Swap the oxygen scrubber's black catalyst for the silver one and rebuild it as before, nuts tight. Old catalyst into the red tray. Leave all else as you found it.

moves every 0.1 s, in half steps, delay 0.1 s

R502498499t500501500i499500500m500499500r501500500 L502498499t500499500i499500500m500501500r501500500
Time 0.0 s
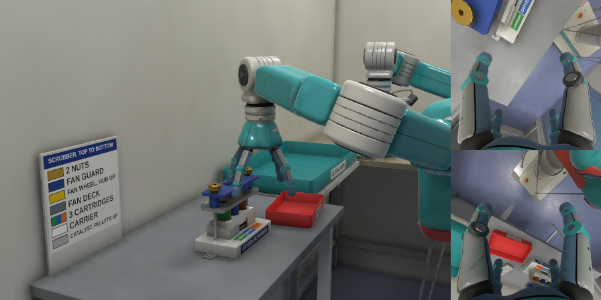C512 R593561568500600500435500424126t500427623i572500623m500572623r428500623e626517632 L516568494501600499564500577126t500573623i573500623m500427623r427500623e549526432

R497496511500506500500t500509500i491500500m500491500r509500500 L502486499t500491500i491500500m500509500r509500500
R492492528500516500500t500512500i488500500m500488500r512500500 L503466501t500488500i488500500m500512500r512500500
R485488556500528500500t500511500i489500500m500489500r511500500 L505444515500504500500t500489500i489500500m500511500r511500500
R477486583500542500500t500508499i490500499m500490499r510500499 L509428533500510500500t500492500i489500500m500511500r511500500
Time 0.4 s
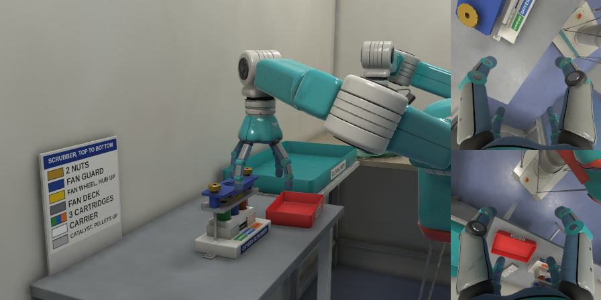C512 R592560573500600500429500429112t500437624i563500624m500563624r437500624e627517634 L516564495501600499564500577113t500563623i563500624m500437624r437500624e550524432

R471482604500552500500t500506500i490500500m500490500r510500500 L514434563500516500500t500494500i489500500m500511500r511500500e536368566
R466482614500558500500t500505500i489500500m500489500r511500500 L520456592500524500500t500495500i489500500m500511500r511500500
R464480615502560499500t500506500i488500500m500488500r512500500 L522480613500530500500t500495500i489500500m500511500r511500500
R465480617502560499500t500507500i489500500m500489500r511500500 L525492620501532502500t500494500i489500500m500511500r511500500e493448601
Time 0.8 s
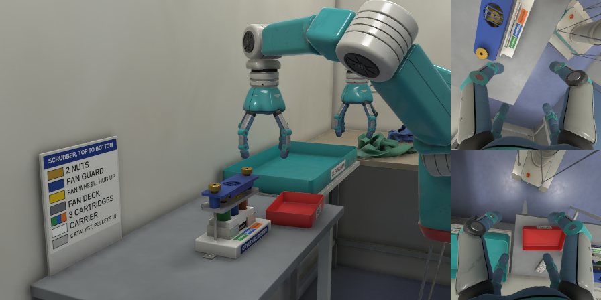C512 R585557595500600499407500462093t500445623i551500623m500551623r449500623e635517643 L519553511501600499575500566093t500555624i551500623m500449623r449500623e556499446

R467480612501558502500t500508500i489500500m500489500r511500500 L527498620503532501500t500492500i489500500m500511500r511500500e474484593
R467482605501554502500t500508500i488500500m500488500r512500500 L526498618502530499500t500492500i488500500m500512500r512500500e466502589
R477486577502540499500t500508500i489500500m500489500r511500500 L521496594502524499500t500491500i488500500m500512500r512500500e471510573
R490492539502522499500t500508500i495500500m500495500r505500500 L513498559502516499500t500492500i495500500m500505500r505500500e481510544
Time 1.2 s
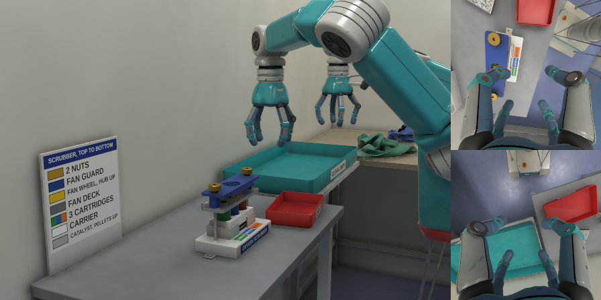C512 R578553619500600499400500503071t500454623i538500624m500538624r462500624e641516649 L524552537501600499588500548072t500547624i538500624m500462624r462500624e552492468

R496492514501510502500t500511500i495500500m500495500r505500500 L509496533502510499500t500489500i495500500m500505500r505500500e488508527
R499494509501506502500t500501499i497500499m500497499r503500499 L509496527501508502500t500497499i497500499m500503499r503500499e486512521
R499496511500504500500t500514496i476500492m500476492r524500492 L507496529501508502500t500486496i477500492m500523492r523500492e477526518
R497496509500504500500t500504500i499500500m500499500r501500500 L506498530500508500500t500495500i499500500m500501500r501500500e466540518
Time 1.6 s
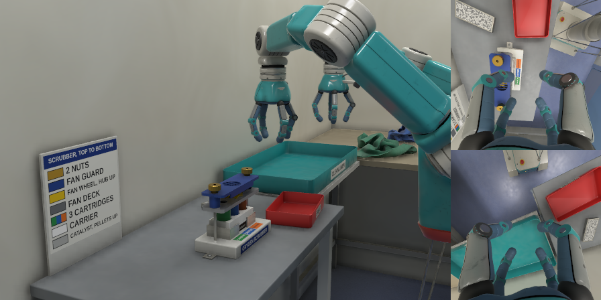C512 R577553624500600500401500511057t500462623i532500623m500532623r468500623e642516650 L526552545500600499592500540056t500537623i532500623m500468623r468500623e548494476

R496496508500506500500 L506498525500508500500m500497501r497500501e458556518
R499496509502506499500t500499502m500510503 L506496519500506500500t500501502e456566514
Li505500501e472548505
R500496500t500501500
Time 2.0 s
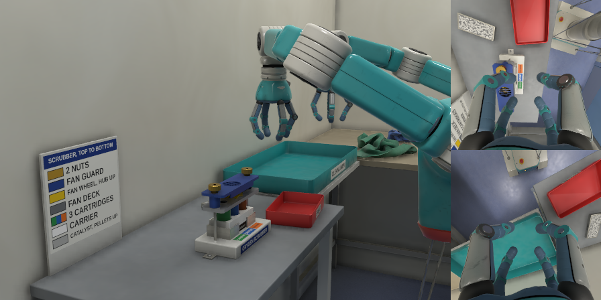C512 R576552626500600500401500515050t500467623i531500623m500530623r469500623e642516649 L527553550501600499593500536049t500532623i531500623m500470623r470500623e540506480

L502496499503500501500
L502496499
hold
hold
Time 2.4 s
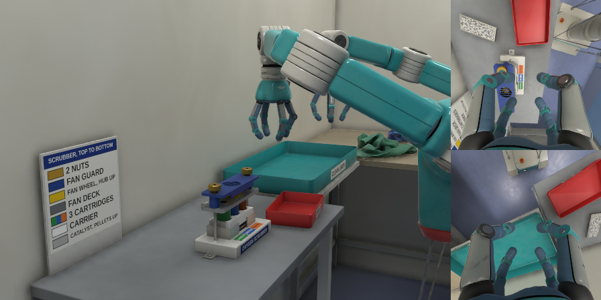C512 R576552626500600500401500515050t500468623i532500623m500531623r468500623e641516649 L527552550500600500593500536050t500532623i532500623m500468623r468500623e539508480

hold
L504496499
R503494497 L504494499
hold
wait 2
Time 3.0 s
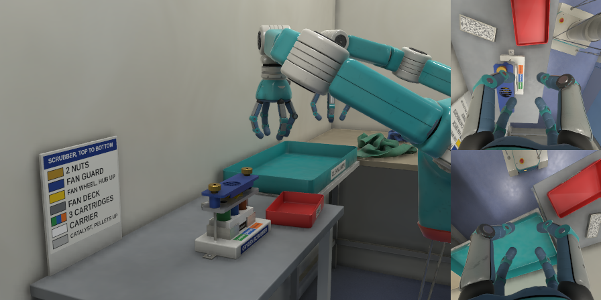C512 R576552626500600500401500515050t500468623i532500623m500531623r468500623e642516649 L527552550500600500593500536050t500532623i532500623m500468623r468500623e539508480

hold
B500500504
B500500512
B500500524
R501496496 L503496495 B500501534
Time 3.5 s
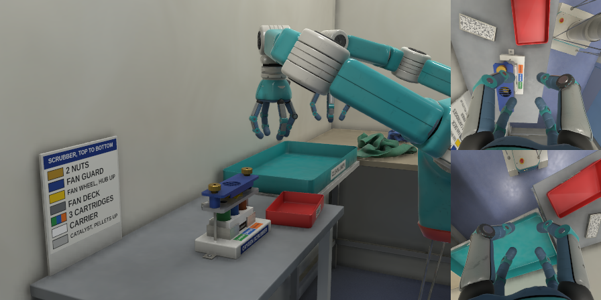C512 R575552625500600500401500514050t500468623i532500623m500531623r468500623e640516649 L527552549500600500593500537050t500532623i532500623m500468623r468500623e540508478

B500502542
L501498497 B500503549
L499500498 B500505557
R499498498 B500507563
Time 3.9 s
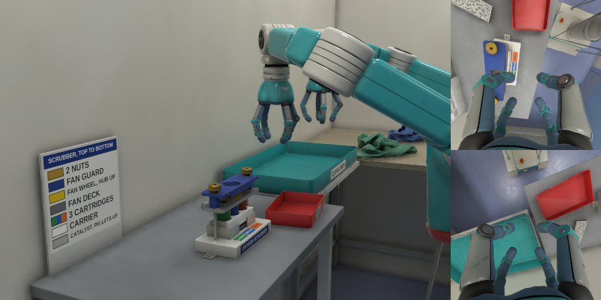C512 R565552615500600500400500502050t500468623i532500623m500531623r468500623e627516648 L527552534500600500588500548050t500532623i532500623m500468623r468500623e548508466

L499498498 B500509567
B500511572
B500514574
R499498498 B500517575
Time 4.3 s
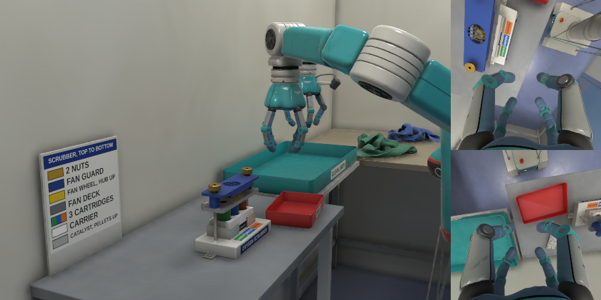C512 R551552597500600500402500481050t500468623i532500623m500531623r468500623e605516641 L530552510500600500576500565050t500532623i532500623m500468623r468500623e565508447

B500519576
B501522577
B502525578
L501498497 B503528573
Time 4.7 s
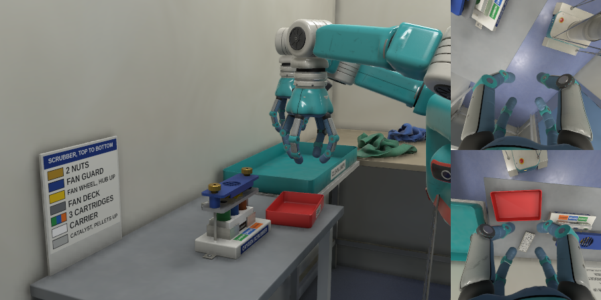C512 R539552573500600500409500459050t500468623i532500623m500531623r468500623e582516629 L540552484500600500559500581050t500532623i532500623m500468623r468500623e588508431

B504530568
L500498500 B504533563
B505535552
B505538544
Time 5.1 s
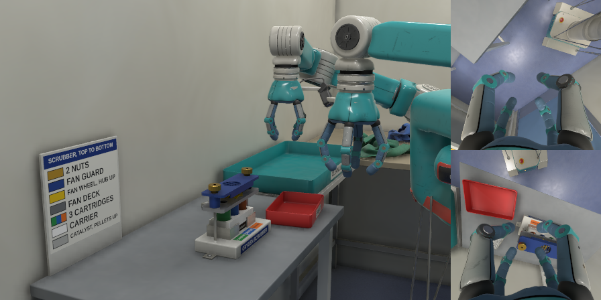C512 R533552548500600501421500439050t500468623i532500623m500531623r468500623e562516612 L554552461500600500539500592050t500532623i532500623m500468623r468500623e613508420

B504539533
L498498501 B504542519
R500498506 B503542520
B502544509
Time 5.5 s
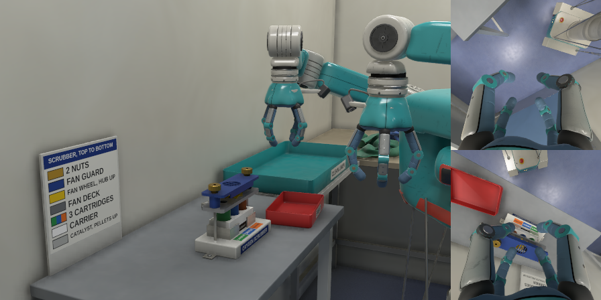C512 R531552532500600500430500429050t500468623i532500623m500531623r468500623e550516599 L564552449500600500526500597050t500532623i532500623m500468623r468500623e628508417

R499498503 B502545498
B507545499
B521545497
L497500497 B536545485
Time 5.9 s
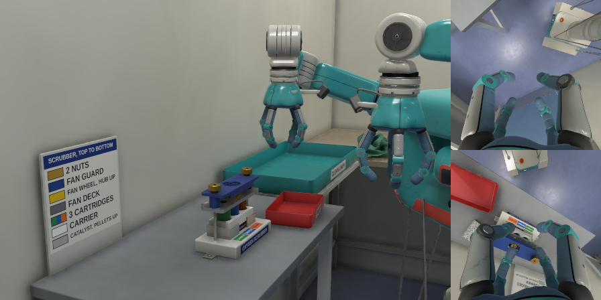C512 R530552528500600500433500426050t500468623i532500623m500531623r468500623e546516595 L567552445500600500521500598050t500532623i532500623m500468623r468500623e632508416

B546544480
B548543478
B543542477
B531542476
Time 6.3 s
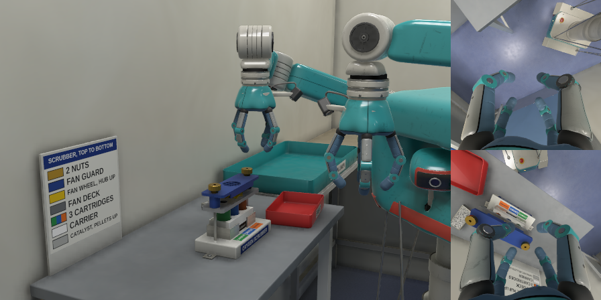C512 R512553520500600501434501425050t500468623i532500623m500531623r468500623e528516588 L549552438501600500520500598050t500532623i532500623m500468623r468500623e617508410

B516542475
B505542467
R506494504498502501500 B501541459
B499538466
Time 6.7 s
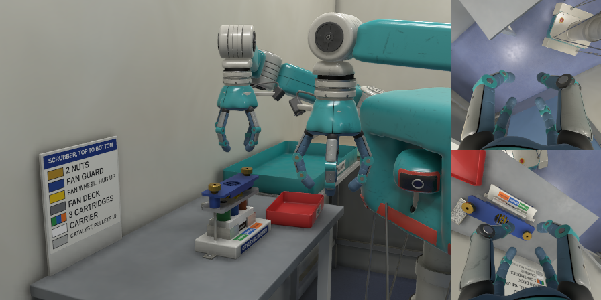C512 R505552524500600501430501429050t500468623i532500623m500531623r468500623e525516591 L537552440500600500526500597050t500532623i532500623m500468623r468500623e602508409

B500537456
R501498502 L501498502 B500536444
B499533441
B499531444
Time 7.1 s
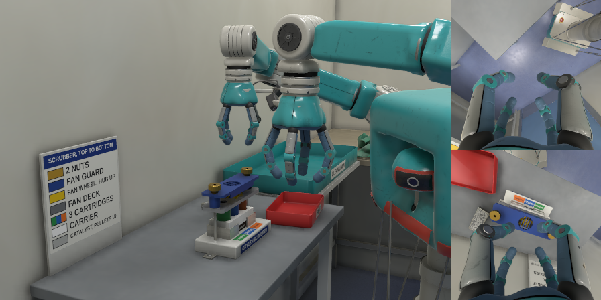C512 R507552541500600500420500441050t500468623i532500623m500531623r468500623e536516605 L526552453500600500540500592050t500532623i532500623m500468623r468500623e585508412

B500528457
B501526465
R500498500 B501525476
hold
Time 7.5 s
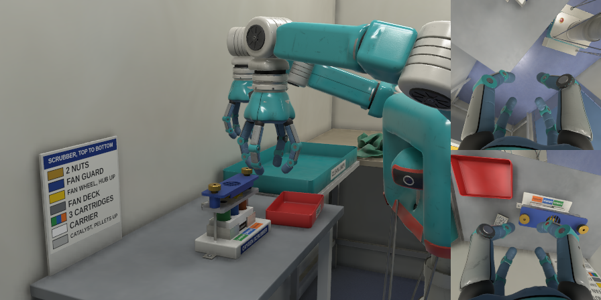C512 R511552558500600500412500453050t500468623i532500623m500531623r468500623e549516616 L517552468500600500553500585050t500532623i532500623m500468623r468500623e569507419

hold
R503496497
L502498499
hold
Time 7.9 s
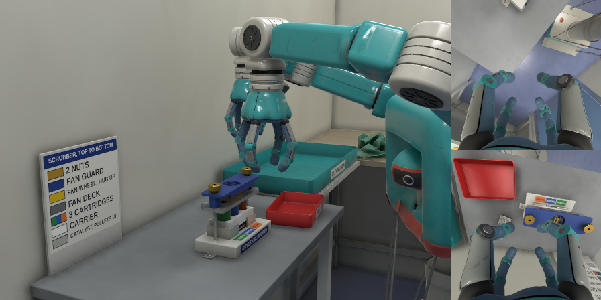C512 R512552559500600500411500455050t500468623i532500623m500531623r468500623e551516617 L517552470500600500555500584050t500532623i532500623m500468623r468500623e568507420

hold
hold
hold
B500500500
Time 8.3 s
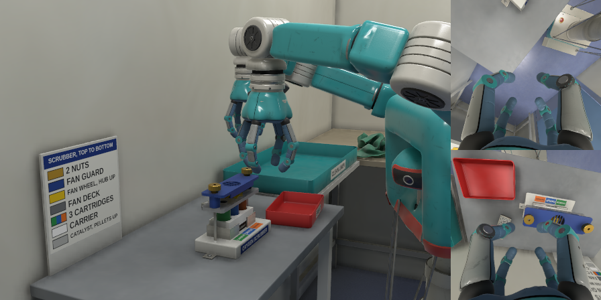C512 R512552559500600500411500455050t500468623i532500623m500531623r468500623e551516617 L517552470500600500555500584050t500532623i532500623m500468623r468500623e568507419

hold
L507494496501498502500
R501496502 L499494496
R497500505 L494494496499498503500
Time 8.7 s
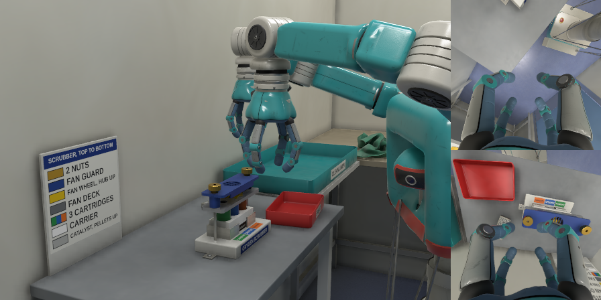C512 R513552558500600500411500454050t500468623i532500623m500531623r468500623e551516617 L519552468500600500554500584050t500532623i532500623m500468623r468500623e570507419

L499488490500496506500e511488496
L503484484501494508500e518484492
L501484479501490508500e520486489
R499498498 L500486475501490508500e523488486
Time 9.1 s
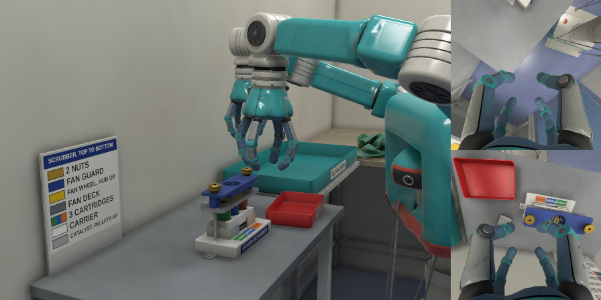C512 R512552559500600500411500455050t500468623i532500623m500531623r468500623e551516618 L516550467496600500552502586050t500532623i532500623m500468623r468500623e571505418

L499484473503488508500e528486482
L503480470503488509500e530486482
R503496497 L503478465504486511500e533488479
L502480461506484511500e537490477
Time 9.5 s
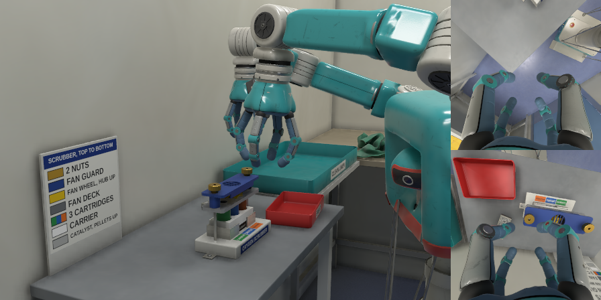C512 R512552559500600500411500455050t500468623i532500623m500531623r468500623e551516617 L516547461490599501544504590050t500532623i532500623m500468623r468500623e576502414

L502482461508484512500e539490477
L503482459508484512500e542492474
L505482458511484513500e541496472
R503498501 L505484458513482513500e542504469
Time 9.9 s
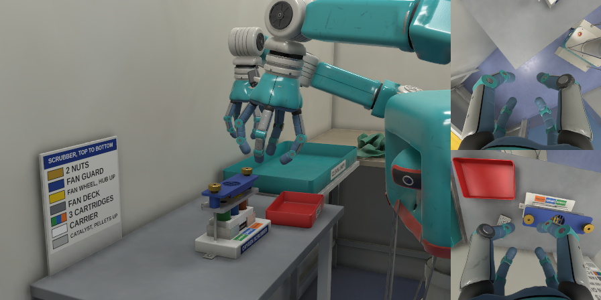C512 R512552559500600500411500455050t500468623i532500623m500531623r468500623e551516617 L516543453481598504533503594050t500532623i532500623m500468623r468500623e585500409

L506488460516482511500e542508469
L506492462519482513500e544512469
L505496465521484512500e544518467
L506500467523484511500e539526466
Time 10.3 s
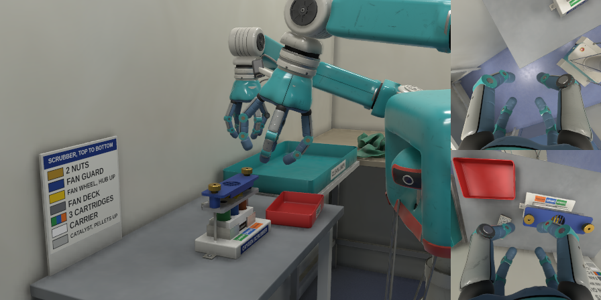C512 R512552559500600500411500455050t500468623i532500623m500531623r468500623e551516617 L516541444470595512520494598050t500532623i532500623m500468623r468500623e595502402

L504504473527484510500e535532465
L503508482528486510500e529540465
L501514491532488508500e523544467
L498518501533492506500e517550469
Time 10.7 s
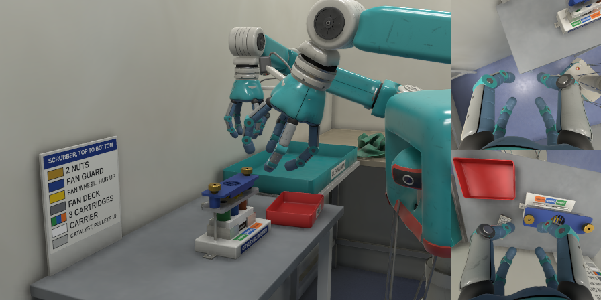C512 R512552559500600500411500455050t500468623i532500623m500531623r468500623e551516617 L517542439461588526509476597050t500532623i532500623m500468623r468500623e602509395

L496518512535494505500
L494522525535496505500e500558475
L494522540537500503500e491556480
L492518558539504502500e480558483
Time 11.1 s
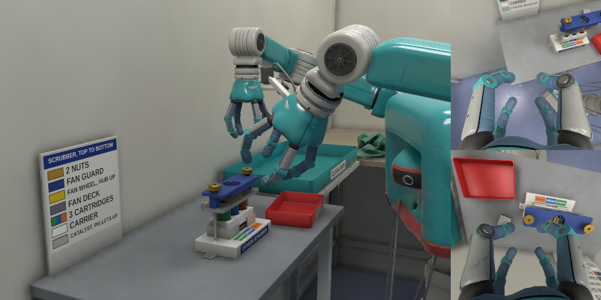C512 R512552559500600500411500455050t500468623i532500623m500531623r468500623e551516617 L515547441455577545506452588050t500532623i532500623m500468623r468500623e604520389

L493518568538506500500e472564486
L493514576537508496500e458558495
L495508582535512493500e448556502
L497496579532514487500e436558511
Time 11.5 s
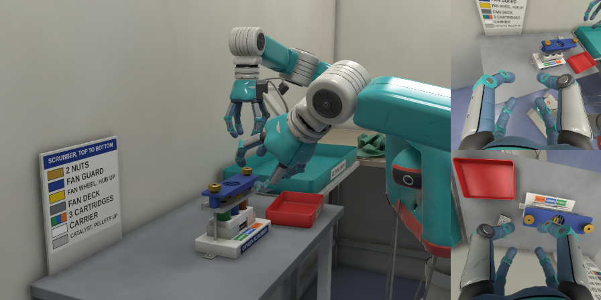C512 R512552559500600500411500455050t500468623i532500623m500531623r468500623e551516617 L514551456458561567509430570050t500532623i532500623m500468623r468500623e598533386

L496484571527518479500
L496476564520522472500
L494480559511526469500e405546544
L493490557499526471500e402530555
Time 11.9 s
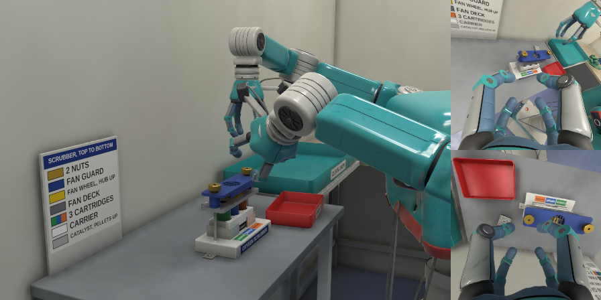C512 R512552559500600500411500455050t500468623i532500623m500531623r468500623e551516617 L513549473476551583505416554050t500532623i532500623m500468623r468500623e582545390

R502498499 L490502554487522475500
L491508549480518477500
L490508547474518479500
L494508546468516481500
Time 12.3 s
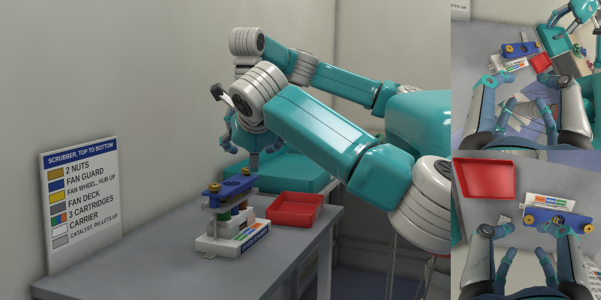C512 R512552559500600500411500455050t500468623i532500623m500531623r468500623e551516617 L511549484501559581497419559050t500532623i532500623m500468623r468500623e563548402

L494506546467516488500e442460566
L492502545465518497500e449452567
L484502547469526508500e451454575
L476502554473536519500e452456583
